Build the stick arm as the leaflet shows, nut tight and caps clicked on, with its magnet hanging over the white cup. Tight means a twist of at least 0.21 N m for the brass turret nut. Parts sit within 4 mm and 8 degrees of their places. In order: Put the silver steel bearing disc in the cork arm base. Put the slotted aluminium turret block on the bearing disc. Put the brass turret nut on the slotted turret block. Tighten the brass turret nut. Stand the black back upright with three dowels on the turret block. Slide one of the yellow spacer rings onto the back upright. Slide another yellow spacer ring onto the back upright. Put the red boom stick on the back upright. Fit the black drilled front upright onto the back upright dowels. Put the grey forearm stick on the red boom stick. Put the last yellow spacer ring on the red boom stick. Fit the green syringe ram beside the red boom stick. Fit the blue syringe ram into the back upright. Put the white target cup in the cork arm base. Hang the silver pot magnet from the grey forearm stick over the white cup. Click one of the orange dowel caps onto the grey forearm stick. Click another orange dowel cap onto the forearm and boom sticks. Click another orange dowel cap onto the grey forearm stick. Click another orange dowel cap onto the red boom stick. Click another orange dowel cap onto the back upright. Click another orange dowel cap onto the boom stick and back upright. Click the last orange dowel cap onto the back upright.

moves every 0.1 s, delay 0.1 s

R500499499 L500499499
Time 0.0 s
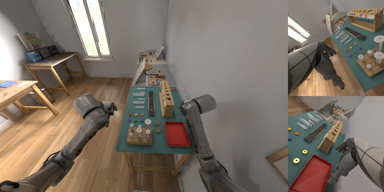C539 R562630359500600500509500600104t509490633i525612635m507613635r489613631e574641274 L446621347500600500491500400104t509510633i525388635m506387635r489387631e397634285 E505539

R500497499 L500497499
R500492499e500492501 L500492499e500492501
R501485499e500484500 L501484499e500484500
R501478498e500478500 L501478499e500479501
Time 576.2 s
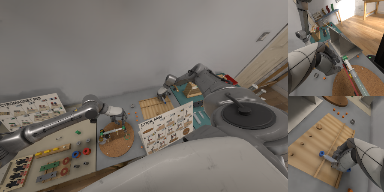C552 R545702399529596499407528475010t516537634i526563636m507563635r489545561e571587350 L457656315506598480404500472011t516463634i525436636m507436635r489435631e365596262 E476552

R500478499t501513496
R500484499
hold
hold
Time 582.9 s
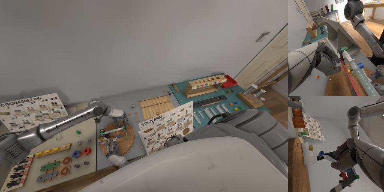C552 R443681292476520595429429497010t516537634i526563635m507563635r489547560e543648278 L457670317508595470404500473011t516463634i525436636m507436635r489435631e371602265 E476552

hold
R500499501
hold
hold
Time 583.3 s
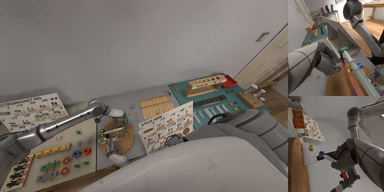C552 R443681293474520594429430496010t516537634i526563635m507563635r489547560e543648280 L457670317508595470404500473011t516463634i525436636m507436635r489435631e371602265 E476552

R501500500
R500500500
R500499500
hold
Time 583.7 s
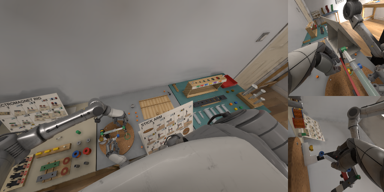C552 R442681293474520594429430496010t516537634i526563635m507563635r489547560e543648280 L457670317508595470404500473011t516463634i525436636m507436635r489435631e371602265 E476552

R501499501
hold
R502499501
hold
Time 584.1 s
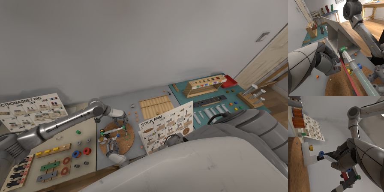C552 R442681293474520594429430496010t516537634i526563635m507563635r489547560e543648280 L457670317508595470404500473011t516463634i525436636m507436635r489435631e371602265 E476552

R501500500
R500500500
hold
R500499500
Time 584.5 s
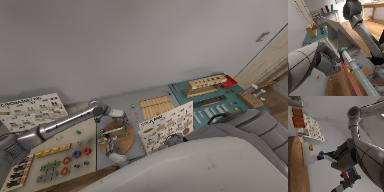C552 R442681293474520594429430496010t516537634i526563635m507563635r489547560e543648280 L457670317508595470404500473011t516463634i525436636m507436635r489435631e371602265 E476552

R500499501
hold
hold
R501499500
